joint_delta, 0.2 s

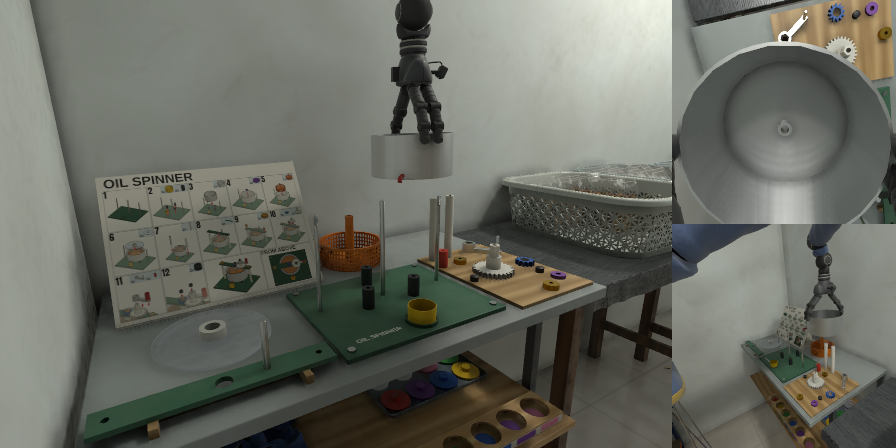R joints 118 39 -122 94 -75 19 -1, 829 -310 315, 1 -1 -100, -81 59 -2, 152, tips 0 -105 168, 15 103 169, -15 103 170. Torso joints 739. Base. Camera 348 505 353, 65 -72 -25, -75 -66 -4

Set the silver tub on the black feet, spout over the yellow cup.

R499482512525506499455500t500516507i500488506m500488506 B500500500
